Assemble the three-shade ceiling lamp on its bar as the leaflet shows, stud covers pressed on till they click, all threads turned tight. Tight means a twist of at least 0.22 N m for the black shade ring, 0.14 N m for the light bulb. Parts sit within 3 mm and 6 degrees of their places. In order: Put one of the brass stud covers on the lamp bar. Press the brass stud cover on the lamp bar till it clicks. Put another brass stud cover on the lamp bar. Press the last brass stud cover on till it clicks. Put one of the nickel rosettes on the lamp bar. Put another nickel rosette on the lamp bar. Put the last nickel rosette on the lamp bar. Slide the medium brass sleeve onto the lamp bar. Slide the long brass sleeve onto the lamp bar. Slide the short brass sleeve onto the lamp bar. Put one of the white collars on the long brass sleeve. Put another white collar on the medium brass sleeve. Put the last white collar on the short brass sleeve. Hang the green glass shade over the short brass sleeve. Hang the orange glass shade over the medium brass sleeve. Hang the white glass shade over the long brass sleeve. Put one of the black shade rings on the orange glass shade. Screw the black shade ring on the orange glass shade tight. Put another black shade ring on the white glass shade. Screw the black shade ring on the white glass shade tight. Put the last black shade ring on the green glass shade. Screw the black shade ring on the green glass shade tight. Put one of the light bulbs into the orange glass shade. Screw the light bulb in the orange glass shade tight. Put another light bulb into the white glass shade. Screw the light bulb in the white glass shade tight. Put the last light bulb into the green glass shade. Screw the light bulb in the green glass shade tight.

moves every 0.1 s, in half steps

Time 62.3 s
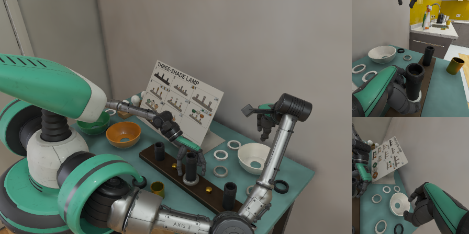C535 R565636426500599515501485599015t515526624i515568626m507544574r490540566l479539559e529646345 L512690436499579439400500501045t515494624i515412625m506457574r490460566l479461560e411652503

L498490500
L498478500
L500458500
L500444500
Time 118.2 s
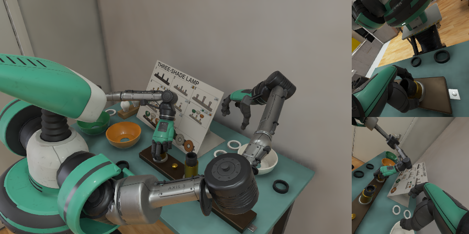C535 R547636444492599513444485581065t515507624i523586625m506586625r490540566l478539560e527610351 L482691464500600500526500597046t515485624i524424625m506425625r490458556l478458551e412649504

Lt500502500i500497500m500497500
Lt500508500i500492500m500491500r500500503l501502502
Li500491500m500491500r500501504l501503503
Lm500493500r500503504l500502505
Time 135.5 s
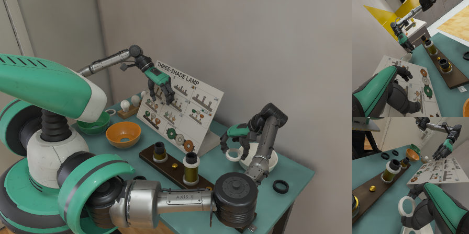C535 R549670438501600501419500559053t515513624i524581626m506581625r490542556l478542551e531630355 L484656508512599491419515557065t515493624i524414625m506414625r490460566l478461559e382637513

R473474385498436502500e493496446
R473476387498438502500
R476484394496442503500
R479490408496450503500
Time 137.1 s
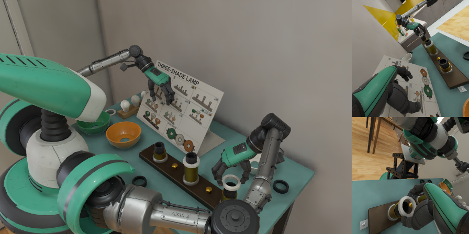C535 R541668406500600499400500501053t515513624i524581626m506581625r490542556l478542551e528631338 L484656508512599491419515557065t515493624i524414625m506414625r490460566l478461559e382637512

R500528500
R500528500
R500532500
R500536500
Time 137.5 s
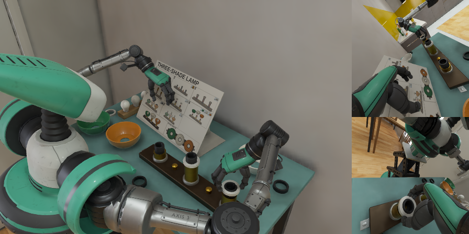C535 R542673406500600499400500501053t515513624i524581626m506581625r490542556l478542551e528633338 L484656508512599491419515557065t515493624i524414625m506414625r490460566l478461559e382637512

R498528500
R500518498
hold
R500502500
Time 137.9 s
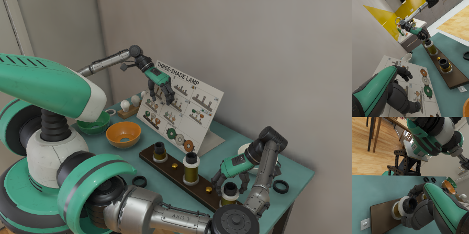C535 R542679406500600499400500501053t515513624i524581626m506581625r490542556l478542551e528634338 L484656508512599491419515557065t515493624i524414625m506414625r490460566l478461559e382637512

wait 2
Rt500504500i500498500m500498500
R498498500t499500500i500499500m500499500
R498496500t500499500i500501500m500501500
R500496500t500499500i500502500m500502500
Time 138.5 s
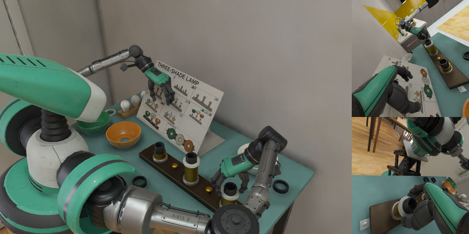C535 R541678406500600499400500501055t515511624i524581626m506582625r490542556l478542551e528634338 L484656508512599491419515557065t515493624i524414625m506414625r490460566l478461559e382637512

Rt500498500i500503500m500503500
Rt500497500i500503500m500503500
Rt500492500i500507500m500507500r500500503l500499503
Rr500499504
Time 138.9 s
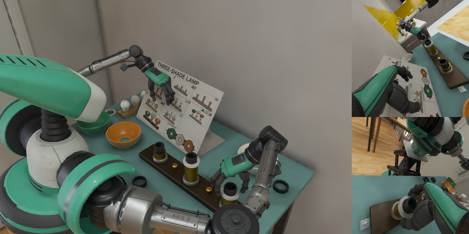C535 R542678406500600499400500501067t515506624i524588626m506588625r490542558l478541552e528634338 L484656508512599491419515557065t515493624i524414625m506414625r490460566l478461559e382637512

Rm500504500r500497504l501498506
R500498500r500499505l500499504 L498500500t500502500i500497500m500497500
R500488500l500500502 L489500506500502500500t500503500i500496500m500496500
R500476500r500500504l500500502e500486500 L476502516500506502500
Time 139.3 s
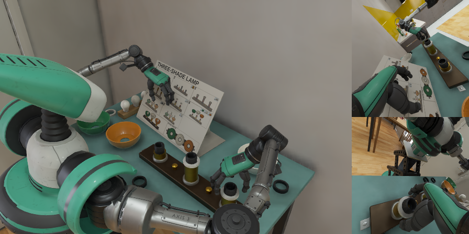C535 R542677406500600500400500501072t515503624i524590626m506590625r490541563l478540557e528634338 L482656509512599491420515558070t515495624i524411625m506411625r490460566l478461559e382637512

R499456504500504500500r500500502 L456506530501510504500
R500442514500510500500r500500502 L440512540503514504500
R503436532500522502500l500500502 L421518552503518504500
R507442552501536506500r500500501 L411524559503520504500e457498497
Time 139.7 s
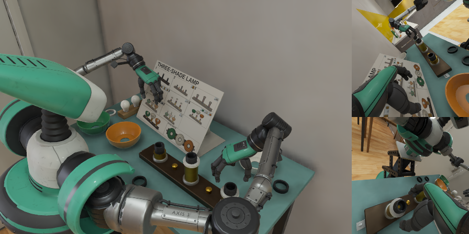C535 R542667409499600500400499508072t515503624i524590626m506590625r490540565l478539558e529631340 L472659516509599492425512565071t515496624i524410625m506410625r490460566l478461559e376638512

R510454573503552508500l501500501 L407528562503522506500
R513468589504564510500 L407530562505522505500
R514476597506572509500 L407536562505522505500
R516478597506572509500e503492520 L407538562505522505500
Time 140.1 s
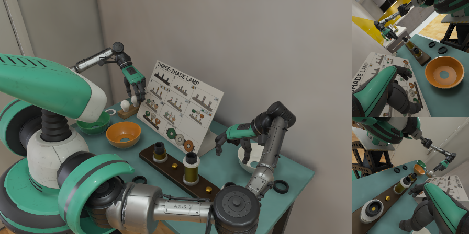C535 R545659428493600504416492553072t515503624i524590626m506590625r490540566l479539559e530629346 L450666531506600494437508577071t515496624i524410625m506410625r490460566l478461559e368639511

R513480589507566507500e502492512 L409542560505522505500
R511482577507558505500e501494508 L409542560505522505500
R507488556507544503500e500496500 L409546560505522505500
R506492537506528501500 L410544557505522505500
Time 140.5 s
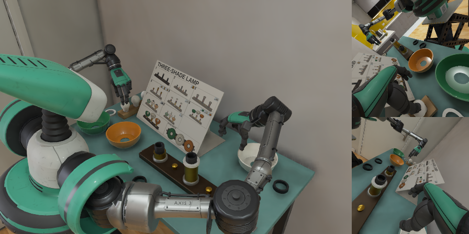C535 R547655443491599510440486579072t515503624i524590626m506590625r490540566l479539559e530628349 L432675543503600497449504586071t515496624i524410625m506410625r490460566l478461559e364640511

R503498518504514499500 L416546555505520505500
L421546552505518503500
L434546543505516503500
L451542533503512504500
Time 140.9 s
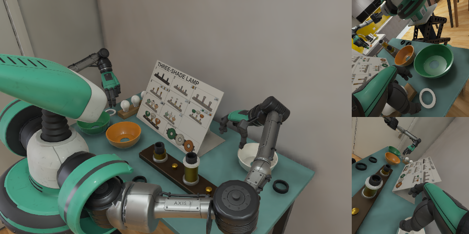C535 R547655444492599512443486581072t515503624i524590626m506590625r490540566l479539559e530627348 L417684553501600499460501592071t515496624i524410625m506410625r490460566l478461559e364641510

L473532519503508504500
L487524508
L496512503
hold
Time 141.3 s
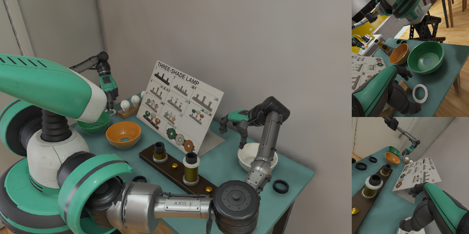C535 R547655444492599512443486581072t515503624i524590626m506590625r490540566l479539559e530627348 L414688555500600500462500593071t515496624i524410625m506410625r490460566l478461559e365642510

L500500500
L500500500
L500502500
L500508500
L500520500
L502534502e504504499
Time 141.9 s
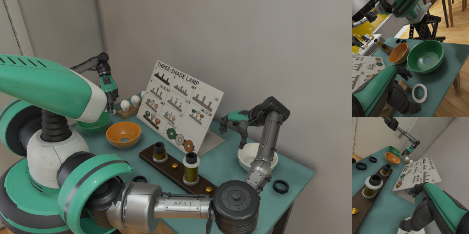C535 R547655444492599512443486581072t515503624i524590626m506590625r490540566l479539559e530627348 L414690555500600500462500593071t515496624i524410625m506410625r490460566l478461559e365643510

L503544504e508504501
L503544504e508510499
L500540500
L500528500
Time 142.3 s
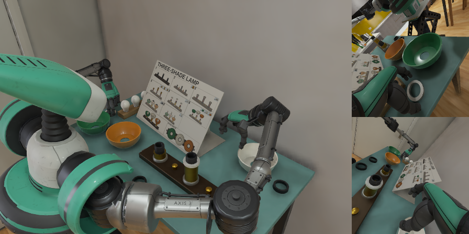C535 R547655444492599512443486581072t515503624i524590626m506590625r490540566l479539559e530627348 L415699556499600500462500593071t515496624i524410625m506410625r490460566l478461559e367645510

L500518500
L500508500
hold
hold
Lt500495500i500505500m500505500
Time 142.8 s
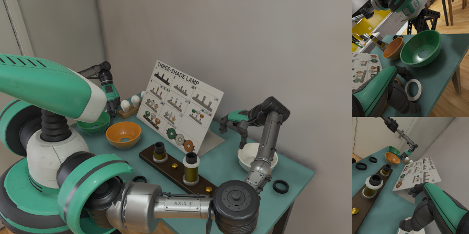C535 R547655444492599512443486581072t515503624i524590626m506590625r490540566l479539559e530627348 L415701556500600500462500593071t515496624i524410625m506410625r490460566l478461559e367646510

hold
Lt500495500i500505500
Lt500496500i500505500m500505500
Lt500496500i500505500m500505500
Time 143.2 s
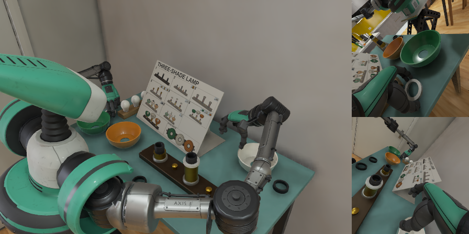C535 R547655444492599512443486581072t515503624i524590626m506590625r490540566l479539559e530627348 L415701556500600500462500593061t515491624i524416625m506415625r490460566l478461559e367646510

Lt500496500i500505500m500505500
Lt500496500i500505500m500505500
Lt500501500i499500500m500505500
Lt500499500i499501500m500500501
Lt501493500i499502500m500501500r500500498l501500499
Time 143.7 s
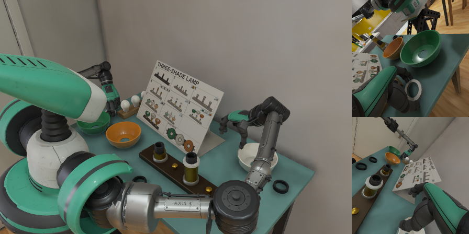C535 R547655444492599512443486581072t515503624i524590626m506590625r490540566l479539559e530627348 L414701556500600500462500593056t515490624i523419625m506420625r490460566l478461559e367646510

Lt501489499i500504499m500502499r500500497l501500497
hold
L500498500i500506499m500504499r500500497l501500497
L500494500r500500497l501499497
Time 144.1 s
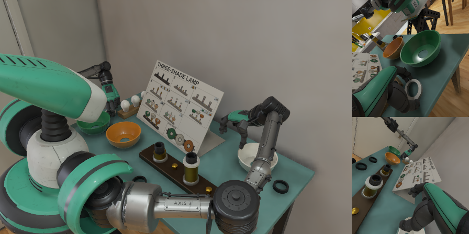C535 R547655444492599512443486581072t515503624i524590626m506590625r490540566l479539559e530627348 L414701556499600500462500593054t515488624i524419625m506419625r490460563l479461556e367646510

L500482500
L500464498i499505500m500504500r500500497l500500498
L503442495l500500498
L506422489500502500500r500499497
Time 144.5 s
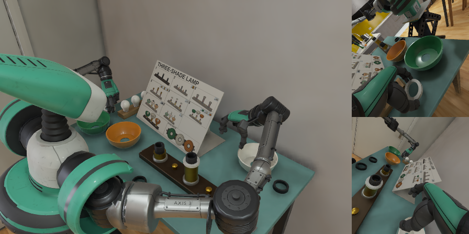C535 R547655444492599512443486581072t515503624i524590626m506590625r490540566l479539559e530627348 L415693555500600500462500593054t515488624i523419625m506419625r490460559l479460553e366644510

L516416477500504500500
L528418463500506500500t500491500r500499498l500499499
L541434444500506500500e486480498
L553450430500508500500
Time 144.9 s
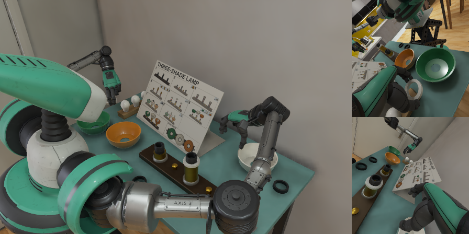C535 R547655444492599512443486581072t515503624i524590626m506590625r490540566l479539559e530627348 L421678547499600501466499594054t515488625i523420625m506420625r490459557l479460552e363640510

L561470417500510500500t500491499r499499499l500499499
L568484410498512498500
L570492407498512498500
L570494407498512498500
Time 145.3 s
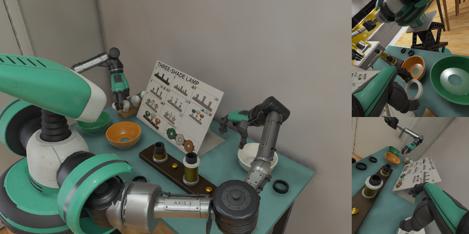C535 R547655444492599512443486581072t515503624i524590626m506590625r490540566l479539559e530627348 L435674528500600501474499597054t515488624i523420625m506419625r490458557l478459551e363640510

L572496407498512500500e525502506
L571496405498510500500
L571496405500510498500
L572494407500512498500
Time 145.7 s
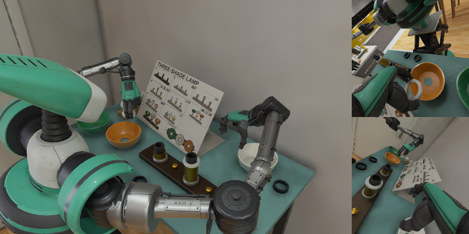C535 R547655444492599512443486581072t515503624i524590626m506590625r490540566l479539559e530627348 L447673512499600501480499598054t515488624i523420625m506419625r490458557l478459551e369641511

L570494407498512498500
L570494407498512498500e561502504
L570496407500512498500e565500501
L570494407500512500500e573500498
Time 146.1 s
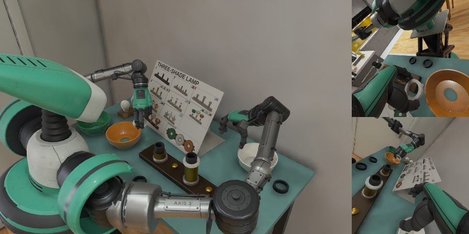C535 R547655444492599512443486581072t515503624i524590626m506590625r490540566l479539559e530627348 L461672493500600501489499599054t515488624i523420625m506419625r490458557l478459551e382642512

L569496405500510500500e578504493
L570496407500510498500e581502489
L565498414500510498500e577500485
L555500426498510498500e568502483
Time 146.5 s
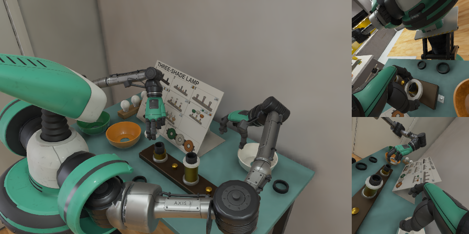C535 R547655444492599512443486581072t515503624i524590626m506590625r490540566l479539559e530627348 L476672472499600501498499600054t515488624i523420625m506419625r490458557l478459551e398642510

L541502444498508498500e552500485
L528502463
R498500500 L515502479500502500500
hold
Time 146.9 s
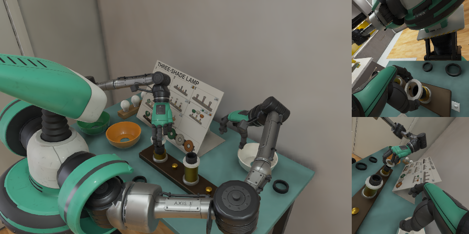C535 R547655444492599512443486581072t515503624i524590626m506590625r490540566l479539559e530627348 L482672465499600500501500600054t515488624i523420625m506419625r490458557l478459551e407642507

hold
L500500500500500498500
L500500500
L500504500
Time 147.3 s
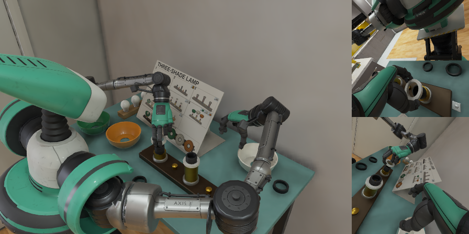C535 R547655444492599512443486581072t515503624i524590626m506590625r490540566l479539559e530627348 L482672465500600500501500600054t515488624i523420625m506419625r490458557l478459551e407642507

L500510500500500498500
L500520500499500496500
L500526500
L500528500497500496500
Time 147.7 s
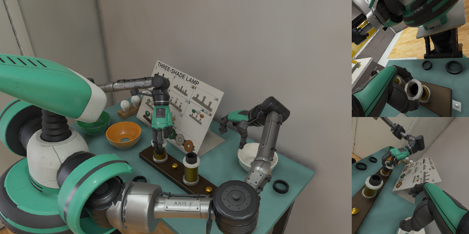C535 R547655444492599512443486581072t515503624i524590626m506590625r490540566l479539559e530627348 L482677465502600499501501600054t515488624i523420625m506419625r490458557l478459551e406644507

L500528498
L500530500
L500536500
L500532500
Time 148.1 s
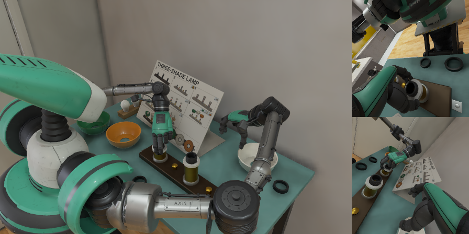C535 R547655444492599512443486581072t515503624i524590626m506590625r490540566l479539559e530627348 L482683465503600499501501600054t515488624i523420625m506419625r490458557l478459551e405647507

L500524500
L500512500
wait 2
Lt500496500i500503500m500502500
L500498500t500499500i500499500m500500501
Lt500501500m500499500
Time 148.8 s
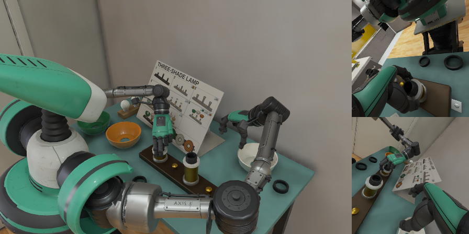C535 R547655444492599512443486581072t515503624i524590626m506590625r490540566l479539559e530627348 L482685465503600499501501600055t515489624i524419625m506419626r490458557l478459551e404649507

Lt500502500i500498500m500498500
L500498498t500502500i500498500m500498499
Lt500503500i500497500m500497500
Lt500507500i500493500m500492500r500502502l500500502
Lm500493500r500502506l500501503
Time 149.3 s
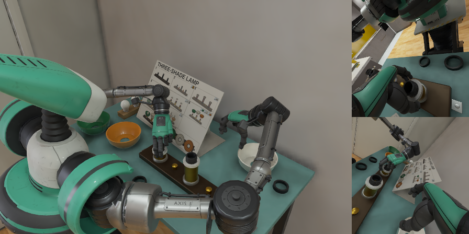C535 R547655444492599512443486581072t515503624i524590626m506590625r490540566l479539559e530627348 L482685465503600499501501600067t515494624i524413625m506412626r490459558l478459552e405649507

Ll501502506
L498498500i500498500
L498492500r500500502l500500503
L500484500r500500502l500500502
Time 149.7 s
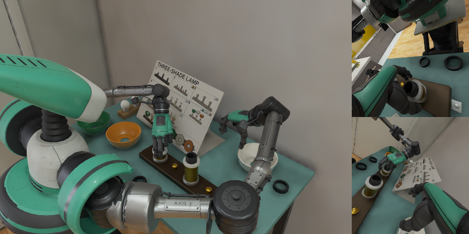C535 R547655444492599512443486581072t515503624i524590626m506590625r490540566l479539559e530627348 L482684465503600499501501600073t515497624i524410625m506410625r490460563l478460557e404649507

L500480500r500500502l500500502
L500478500r500500502
L500480500r500500502
L500482500l501500501
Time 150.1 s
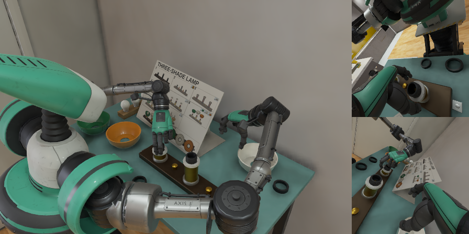C535 R547655444492599512443486581072t515503624i524590626m506590625r490540566l479539559e530627348 L482680465503600499501501600073t515497624i524410625m506410625r490460566l478461559e405647507

L500488500
Le500490502
hold
hold
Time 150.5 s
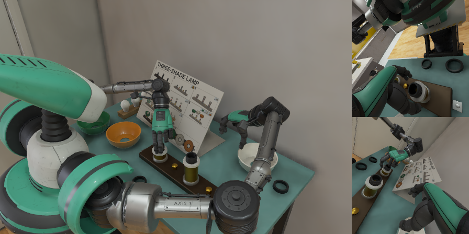C535 R547656444492599512443486581072t515503624i524590626m506590625r490540566l479539559e530627348 L482679465503600499501501600073t515497624i524410625m506410625r490460566l479461560e405645508

hold
Lt500501500i500498500m500499500r500500501
Lt500506500i499492500m499495500r500502512l501502505
Lt500511500i498491501m498490501r498487541l500500525
Lt501513499i498488499m498487500r496456553l497478545
Li498492498m498489499r498434539l492442539
